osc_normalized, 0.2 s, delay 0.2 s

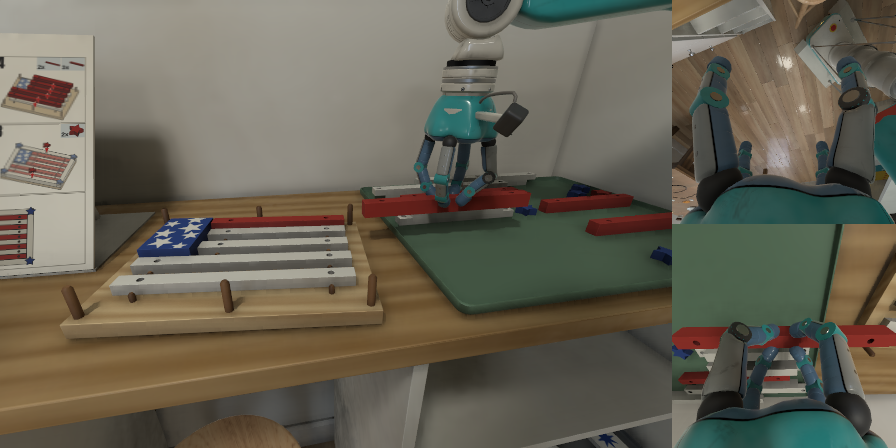R 364 -419 70, 1 0 -100, 96 28 1, 21, tips 0 -16 122, 17 0 121, 0 18 122, -18 0 122. L 332 249 203, 0 0 -100, 0 -100 0, 126, tips 0 73 123, 73 0 123, 0 -73 123, -73 0 123. Base. Head -38 24. Camera 149 -57 203, 72 -56 -41, -62 -79 0

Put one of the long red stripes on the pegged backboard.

[0.063, 0.281, 0.020, 0.010, -0.006, -0.022, 0.91, 0.000, 0.000, 0.000, 0.000, 0.000, 0.000, 0.000, 0.000, 0.000, 0.000, 0.000, 0.000, 0.000, 0.000, 0.000, 0.000, 0.000, 0.000, -1.00, 0.000, 0.000, 0.000, 0.000, 0.000, 0.000, 0.000, 0.000, 0.000, 0.000, 0.000, 0.000, 0.000, 0.000, 0.000, 0.000, 0.000]
